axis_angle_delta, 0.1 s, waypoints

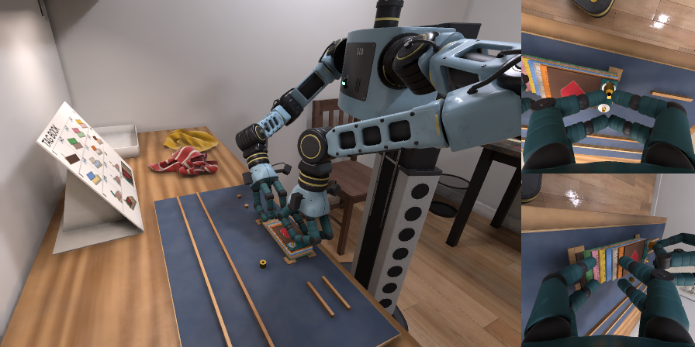R 364 217 44, -24 66 -71, -25 67 70, 29, tips 18 -23 131, 19 22 131, -19 22 131, -19 -22 130. L 319 335 51, 10 6 -99, -52 85 0, 4, tips 19 11 109, 19 -9 109, -19 -6 109, -19 7 109. Base. Camera 454 801 440, -8 -90 -43, -100 8 2

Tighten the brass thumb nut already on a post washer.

right position: -0.2 0.3 -0.3; rotation: 0.80 0.54 0.26 0.9; gripper: 3.0; thumb: 0.1 -0.1 0.0; index: 0.0 0.0 0.0; middle: 0.0 0.0 0.0; ring: 0.0 -0.6 0.2
left position: 0.1 0.1 -0.1; rotation: -0.03 -0.02 -1.00 0.9; gripper: 0.0; thumb: 0.0 -0.8 -0.5; index: 0.0 1.1 -0.8; middle: 0.0 0.9 -0.9; ring: 0.0 -0.9 -0.8
base: 0.0 0.0 0.0
